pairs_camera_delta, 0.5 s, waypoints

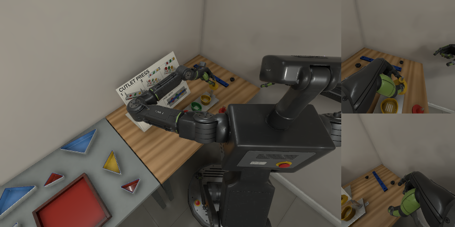R 521 -188 970, -72 25 65, 22 -80 55, 44, tips 15 6 124, 15 87 125, 6 43 74, -10 40 66, -22 39 60. L 247 -186 990, 73 55 42, -29 79 -54, 5, tips 15 -31 124, 17 -58 126, 7 -45 63, -10 -43 56, -22 -42 51. Base. Camera 886, -6 -58 -81

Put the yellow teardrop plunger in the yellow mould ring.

R: position x=+0 y=+0 z=+0 grip=+1 thumb thumb_x=+0 thumb_y=+0 thumb_z=+0 index index_x=+0 index_y=+1 index_z=+0 middle middle_x=+0 middle_y=+0 middle_z=+0 ring ring_x=+0 ring_y=+0 ring_z=+0 little little_x=+0 little_y=+0 little_z=+0 | L: position x=-37 y=+53 z=+45 rotation rx=+0.7 ry=+6.5 rz=+9.1 grip=-5 thumb thumb_x=+2 thumb_y=-14 thumb_z=-5 index index_x=+2 index_y=+15 index_z=-5 middle middle_x=+0 middle_y=+0 middle_z=+0 ring ring_x=+0 ring_y=+0 ring_z=+0 little little_x=+1 little_y=+1 little_z=+0 | base forward=+0 left=+0 turn_left=+0.0
